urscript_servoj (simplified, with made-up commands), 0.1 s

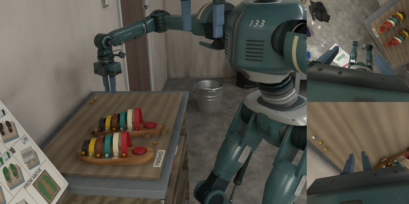R joints 76 83 -82 96 -92 85 -16, 401 -487 108, -1 0 -100, -48 88 1, 22. L joints 149 31 -116 91 -42 99 -128, 390 146 444, 0 0 -100, 0 -100 0, 110. Torso joints 365. Base. Camera 897 823 605, -43 -82 -38, -87 49 -7
right: servoj([1.3288, 1.4446, -1.4395, 1.6678, -1.6068, 1.4750, -0.2813])
right: rq_move(204)
left: servoj([2.5982, 0.5357, -2.0236, 1.5916, -0.7259, 1.7214, -2.2254])
left: rq_move(0)
set_torso([0.365])
set_base([0.000, 0.000, 0.0000])

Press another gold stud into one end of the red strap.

right: servoj([1.3425, 1.4255, -1.5094, 1.4820, -1.5962, 1.4139, -0.5681])
left: servoj([2.5967, 0.5370, -2.0248, 1.5968, -0.7276, 1.7173, -2.2239])
set_torso([0.367])
